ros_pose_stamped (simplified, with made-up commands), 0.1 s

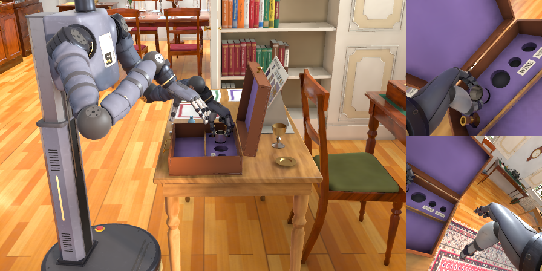R 448 -159 238, 2 -2 -100, 100 0 2, 96, tips 15 -12 123, 21 106 124, 4 106 125, -13 107 122, -28 104 102. L 530 138 69, 0 0 -100, -99 13 0, 36, tips 15 -20 124, 24 -72 126, 6 -71 125, -10 -43 56, -22 -42 51. Base. Camera 673 -1489 742, -12 91 -39, 99 13 -2
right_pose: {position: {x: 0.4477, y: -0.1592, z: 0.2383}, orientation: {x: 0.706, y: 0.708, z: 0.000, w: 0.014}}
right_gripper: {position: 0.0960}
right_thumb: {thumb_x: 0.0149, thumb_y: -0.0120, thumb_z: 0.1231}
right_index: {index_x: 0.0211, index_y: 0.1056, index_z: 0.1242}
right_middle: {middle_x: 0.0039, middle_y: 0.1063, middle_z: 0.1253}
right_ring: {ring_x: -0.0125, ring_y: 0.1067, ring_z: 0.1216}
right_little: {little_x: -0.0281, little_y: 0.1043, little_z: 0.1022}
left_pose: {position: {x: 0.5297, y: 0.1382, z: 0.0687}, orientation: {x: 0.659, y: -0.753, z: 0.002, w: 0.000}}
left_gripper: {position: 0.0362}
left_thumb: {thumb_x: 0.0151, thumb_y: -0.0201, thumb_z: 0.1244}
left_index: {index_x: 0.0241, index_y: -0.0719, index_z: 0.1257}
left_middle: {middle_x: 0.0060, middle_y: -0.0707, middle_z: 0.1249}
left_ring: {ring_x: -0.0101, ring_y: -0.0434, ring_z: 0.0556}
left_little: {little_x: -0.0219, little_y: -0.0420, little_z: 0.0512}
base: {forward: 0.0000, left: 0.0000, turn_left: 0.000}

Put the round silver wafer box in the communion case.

right_pose: {position: {x: 0.4476, y: -0.1594, z: 0.2384}, orientation: {x: 0.706, y: 0.708, z: 0.001, w: 0.014}}
left_pose: {position: {x: 0.5299, y: 0.1376, z: 0.0643}, orientation: {x: 0.659, y: -0.752, z: 0.002, w: 0.000}}
left_gripper: {position: 0.0212}
left_thumb: {thumb_x: 0.0164, thumb_y: -0.0380, thumb_z: 0.1205}
left_index: {index_x: 0.0225, index_y: -0.0609, index_z: 0.1235}
left_middle: {middle_x: 0.0059, middle_y: -0.0627, middle_z: 0.1222}
left_ring: {ring_x: -0.0102, ring_y: -0.0437, ring_z: 0.0554}
left_little: {little_x: -0.0215, little_y: -0.0419, little_z: 0.0512}
